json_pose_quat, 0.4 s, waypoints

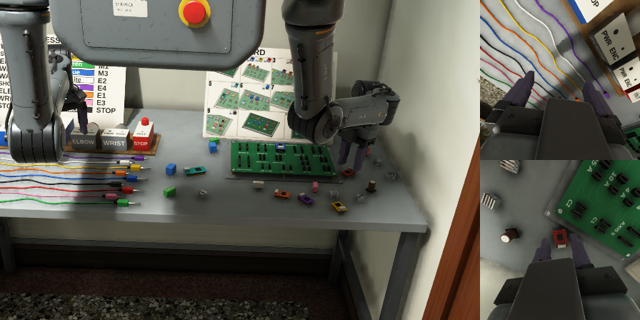R 395 -472 39, -6 7 -100, 74 67 0, 40. L 380 320 102, 0 0 -100, 64 -77 0, 94. Base. Camera -847 -104 696, 88 -4 -47, -1 -100 5
{"right": {"position": [0.395, -0.472, 0.039], "rotation": [0.043, -0.406, -0.913, -0.021], "gripper": 0.040}, "left": {"position": [0.380, 0.320, 0.102], "rotation": [0.002, 0.940, 0.340, -0.001], "gripper": 0.094}, "base": [0.000, 0.000, 0.000]}

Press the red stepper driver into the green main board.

{"right": {"position": [0.396, -0.472, 0.036], "rotation": [0.041, -0.408, -0.912, -0.021]}, "left": {"position": [0.380, 0.320, 0.103]}}
